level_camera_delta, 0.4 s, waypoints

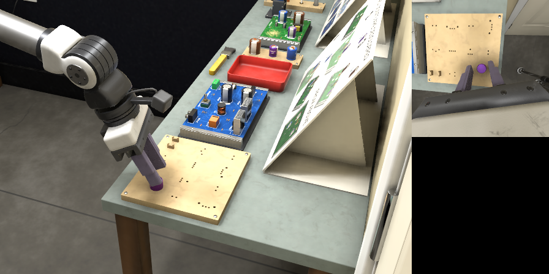R -84 563 690, 40 91 -4, -9 0 -100, 35. Base. Camera 612, 0 58 81, 100 -1 0

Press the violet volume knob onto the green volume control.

R499507500500500500500 B500500500
